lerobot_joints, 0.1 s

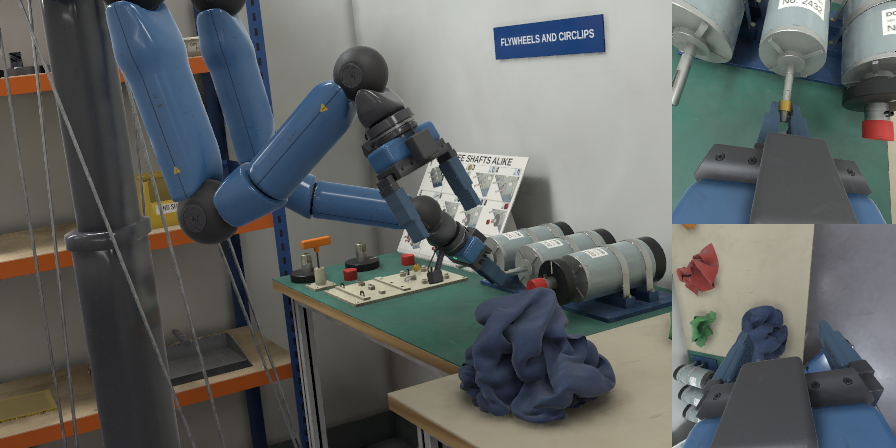R joints 12 6 125 0 -105 33, 506 -306 330, 43 -9 -90, -65 -72 -24, 94. L joints 3 2 75 -35 -42 51, 554 324 77, 58 41 -71, 58 -82 0, 17. Torso joints 823. Camera 595 -1547 562, -19 97 -18, 98 17 -11
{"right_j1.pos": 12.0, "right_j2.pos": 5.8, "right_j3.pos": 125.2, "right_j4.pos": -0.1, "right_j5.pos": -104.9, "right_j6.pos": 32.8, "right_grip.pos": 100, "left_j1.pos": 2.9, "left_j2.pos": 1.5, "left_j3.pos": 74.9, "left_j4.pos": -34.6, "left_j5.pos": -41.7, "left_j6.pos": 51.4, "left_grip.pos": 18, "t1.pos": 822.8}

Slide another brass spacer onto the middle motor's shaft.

{"right_j1.pos": 12.0, "right_j2.pos": 5.8, "right_j3.pos": 125.2, "right_j4.pos": 0.0, "right_j5.pos": -104.9, "right_j6.pos": 32.8, "right_grip.pos": 100, "left_j1.pos": 4.9, "left_j2.pos": 5.2, "left_j3.pos": 70.5, "left_j4.pos": -34.0, "left_j5.pos": -40.0, "left_j6.pos": 49.8, "left_grip.pos": 0, "t1.pos": 822.8}
